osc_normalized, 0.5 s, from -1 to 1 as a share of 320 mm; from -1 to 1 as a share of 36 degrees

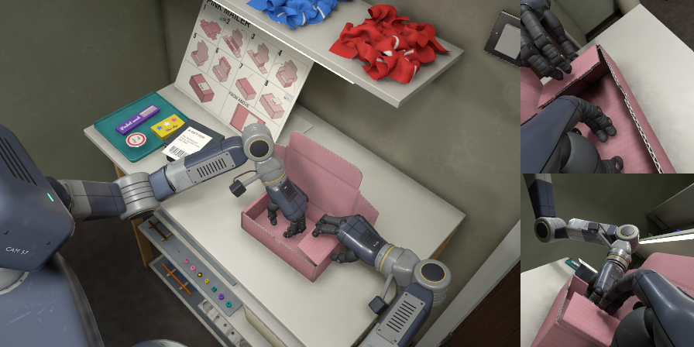R 550 -125 86, -2 66 -75, -4 75 66, 54, tips 15 -1 124, 23 68 126, 6 68 126, -10 40 66, -21 39 60. L 544 -8 20, -1 10 -99, -16 98 10, 26, tips 16 -26 125, 24 -67 126, 6 -67 126, -10 -40 66, -21 -39 59. Base. Camera 47 -382 925, 48 44 -76, 71 -70 4

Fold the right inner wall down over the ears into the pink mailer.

[-0.001, 0.009, -0.050, -0.435, -0.012, 0.003, 0.38, 0.000, 0.036, 0.002, 0.000, 0.002, -0.002, 0.000, 0.002, -0.003, 0.000, 0.000, -0.015, 0.001, 0.000, -0.010, 0.000, 0.000, 0.000, 0.000, 0.000, 0.000, 0.36, 0.000, 0.000, 0.000, 0.000, 0.000, 0.000, 0.000, 0.000, 0.000, 0.000, 0.000, 0.000, 0.000, 0.000, 0.000, 0.000, 0.000, 0.000]
